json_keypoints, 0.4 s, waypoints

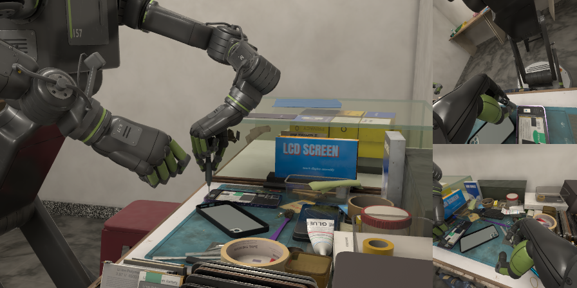R 370 -243 136, 0 65 -76, 100 0 0, 16, tips 17 25 107, 17 69 108, 6 44 74, -10 40 66, -21 39 59. L 369 2 87, -4 5 -100, 88 47 -1, 2, tips 17 -34 124, 16 -56 126, 6 -45 62, -10 -44 56, -20 -38 54. Base. Camera 690 -953 349, -29 93 -21, 95 30 -1
{"right": {"points": [369.6, -320.6, 227.4, 351.9, -243.2, 135.7, 387.9, -243.3, 135.8], "thumb": [17.2, 25.3, 106.5], "index": [17.2, 68.7, 107.6], "middle": [6.4, 43.8, 74.0], "ring": [-9.6, 40.0, 66.1], "little": [-21.1, 39.1, 59.4]}, "left": {"points": [373.9, -4.4, 206.5, 378.1, 6.9, 86.7, 359.0, -3.3, 87.0], "thumb": [17.3, -33.9, 124.0], "index": [16.1, -55.7, 125.6], "middle": [6.5, -45.3, 62.0], "ring": [-10.0, -43.6, 55.6], "little": [-20.4, -38.3, 54.2]}, "base": [0.0, 0.0, 0.000]}

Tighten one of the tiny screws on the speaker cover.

{"right": {"points": [369.8, -321.0, 227.3, 352.0, -243.5, 135.6, 388.2, -243.6, 135.6], "thumb": [17.4, 24.7, 106.6], "index": [17.4, 69.2, 107.7], "middle": [6.4, 43.7, 73.3], "little": [-21.4, 39.5, 59.0]}, "left": {"points": [370.2, -5.8, 204.5, 378.0, 3.4, 84.7, 358.2, 0.8, 84.8], "thumb": [18.1, -52.1, 118.0], "index": [20.1, -36.5, 117.5], "middle": [6.5, -45.3, 61.9], "ring": [-10.2, -43.8, 55.2], "little": [-19.8, -38.3, 54.5]}}
